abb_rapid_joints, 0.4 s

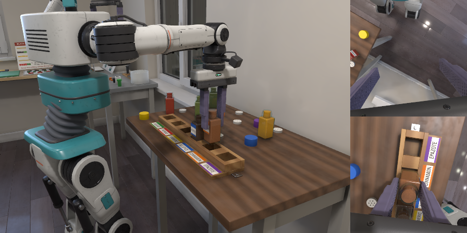R joints 86 125 -85 122 -87 90 109, 189 -542 112, 0 0 -100, -93 37 0, 42. L joints 130 38 -85 109 -49 106 -84, 315 139 359, 0 0 -100, -30 95 0, 128. Torso joints 391. Base. Camera -469 -1007 412, 69 65 -33, 68 -73 -2
T_ROB_R: MoveAbsJ [85.9,124.7,-84.8,121.8,-87.0,90.4,108.7], vmax, fine, tool0;
T_ROB_R: g_MoveTo 42.3;
T_ROB_L: MoveAbsJ [130.4,38.0,-84.8,109.1,-48.6,105.9,-83.9], vmax, fine, tool0;
T_ROB_L: g_MoveTo 128.0;
Set_torso [390.5];
Set_base [0.0,0.0,0.0];

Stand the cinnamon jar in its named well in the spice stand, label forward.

T_ROB_R: MoveAbsJ [86.7,124.7,-87.3,121.9,-88.4,89.0,108.7], vmax, fine, tool0;
T_ROB_R: g_MoveTo 34.3;
T_ROB_L: MoveAbsJ [130.2,38.1,-84.9,109.5,-48.8,105.6,-83.8], vmax, fine, tool0;
Set_torso [392.3];
